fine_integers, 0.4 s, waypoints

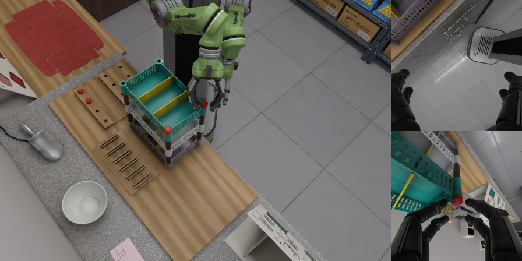R 618 121 322, 58 5 -81, -10 99 -1, 33, tips 18 -25 147, 18 25 146, -18 24 147, -18 -24 147. L 388 167 131, 1 -7 -100, -99 -15 0, 126, tips 18 91 135, 18 -91 135, -18 -92 135, -18 91 135. Base. Camera 1185 105 1184, -48 0 -88, -12 99 6
61846,12138,32187,-1311,25198,272,3334,1829,-2466,14658,1842,2468,14646,-1842,2379,14652,-1842,-2386,14690,38832,16747,13119,23409,-20197,825,12610,1841,9150,13496,1842,-9142,13500,-1842,-9156,13516,-1842,9121,13515,0,0,0

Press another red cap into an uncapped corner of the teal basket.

61098,8951,35652,-1265,25244,419,3280,1829,-2484,14656,1842,2412,14621,-1842,2356,14642,-1842,-2459,14670,38862,16725,13108,23418,-20205,806,12610,1841,9149,13499,1842,-9137,13526,-1842,-9100,13513,-1842,9119,13491,46,16,-7
